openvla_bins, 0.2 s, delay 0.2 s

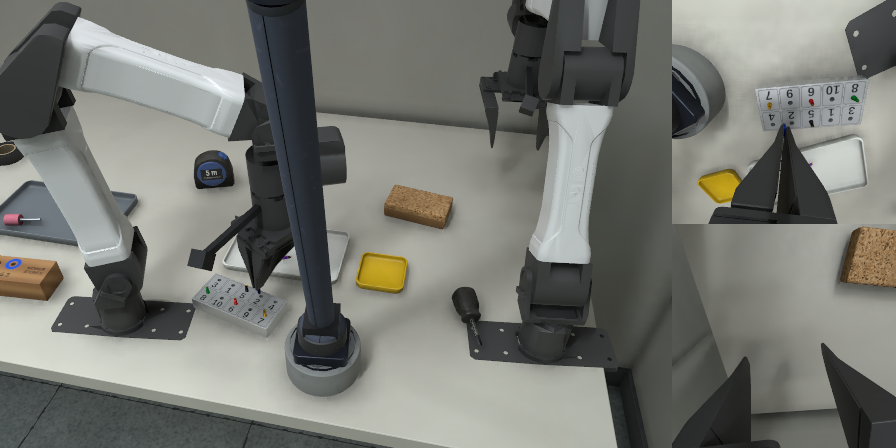R 309 -141 980, -1 77 64, -100 -6 6, 75. L -111 81 800, 1 76 65, -72 -44 53, 3. Camera 647, 0 -76 -64

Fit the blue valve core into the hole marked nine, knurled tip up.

128 128 128 128 128 128 255 125 135 131 128 127 129 0
